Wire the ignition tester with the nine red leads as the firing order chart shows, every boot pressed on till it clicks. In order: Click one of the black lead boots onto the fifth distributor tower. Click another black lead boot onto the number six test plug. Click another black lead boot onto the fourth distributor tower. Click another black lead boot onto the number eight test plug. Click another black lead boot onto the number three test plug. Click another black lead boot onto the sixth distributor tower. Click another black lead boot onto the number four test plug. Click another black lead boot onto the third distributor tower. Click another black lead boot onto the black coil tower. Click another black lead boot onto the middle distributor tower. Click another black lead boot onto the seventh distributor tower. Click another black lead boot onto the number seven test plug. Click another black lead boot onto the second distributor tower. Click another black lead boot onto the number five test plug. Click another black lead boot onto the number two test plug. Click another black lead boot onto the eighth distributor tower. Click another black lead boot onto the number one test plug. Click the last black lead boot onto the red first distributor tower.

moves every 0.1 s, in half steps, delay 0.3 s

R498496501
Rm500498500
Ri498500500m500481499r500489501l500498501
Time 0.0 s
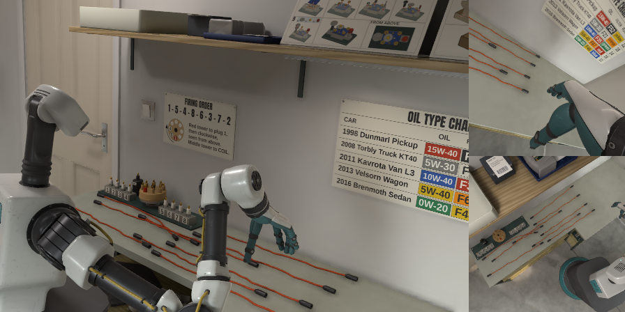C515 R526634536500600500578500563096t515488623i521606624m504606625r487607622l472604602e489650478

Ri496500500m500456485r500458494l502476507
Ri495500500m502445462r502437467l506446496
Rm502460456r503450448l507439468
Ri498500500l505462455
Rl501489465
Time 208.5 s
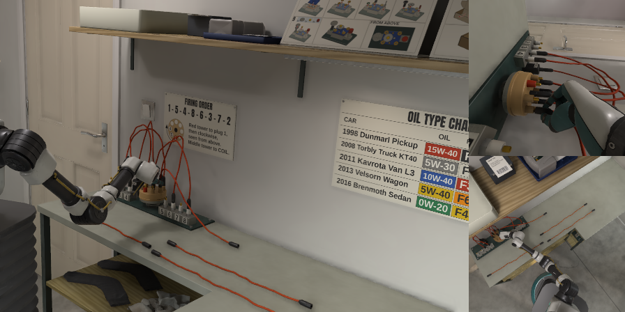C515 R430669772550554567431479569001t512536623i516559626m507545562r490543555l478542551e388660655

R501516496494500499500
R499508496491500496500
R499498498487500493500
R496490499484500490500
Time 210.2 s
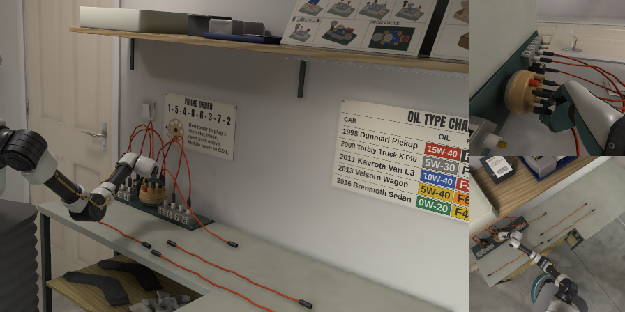C515 R430669772555557561430492571003t515534624i516559626m507545562r490543555l478542551e385658659

Ri499506499m500499504r500499503l500499503
Rt500498500i500502499m499499507r500498506l501498506
Rr500499504l500499504
R495496495t500502500m500500503l500500503
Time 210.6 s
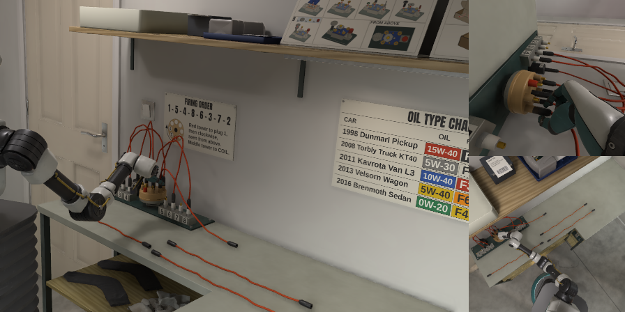C515 R430669772555557561430492571013t515528624i515566626m507544565r490542558l478541552e385658659

R492492492m500500502r500500502l500500502
R487486486m500500502r500500502
R479478478t500499500i500501500m500500502r500500502
R465470460m500500502r500500502l501500501
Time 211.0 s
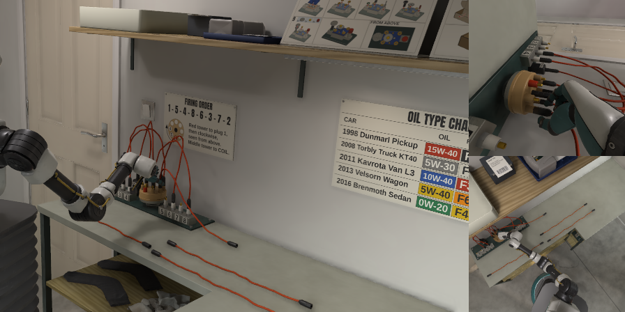C515 R430669772555557561430492571013t516527624i515567625m506543570r490540562l478540557e385658659

R450464444m500500502r500500502
R442466427500506500500m500500502
R445474416500514502500l500499501
R484488409498522501500i500499500m500501501
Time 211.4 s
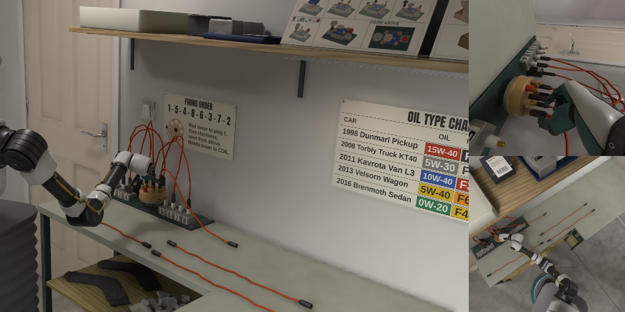C515 R425665767555557561430492571014t515527624i515568625m506543572r490540565l478540559e384662655

R529498410498528501500
R568508420498532501500
R584512431497536503500
R590512440497538503500
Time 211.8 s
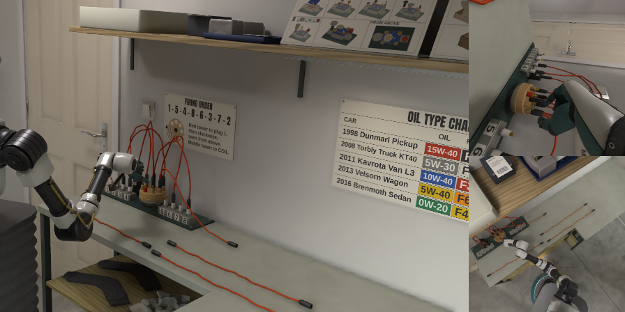C515 R419661750560558555437492578014t515527624i515568625m506543574r490540566l478539560e378670645

R589512444497540503500
R586512448498542501500
R583510449498542501500
R581510450498540501500
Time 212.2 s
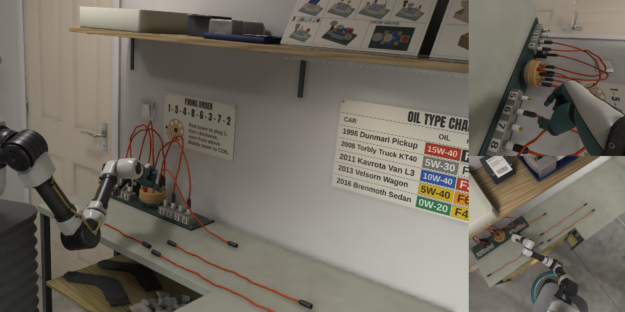C515 R436664736570560538458492590014t515527624i515567625m506544574r490540566l478539560e387672633

R581510450498540501500
R580512452497542503500
R580510452495542503500
R582508453496542501500
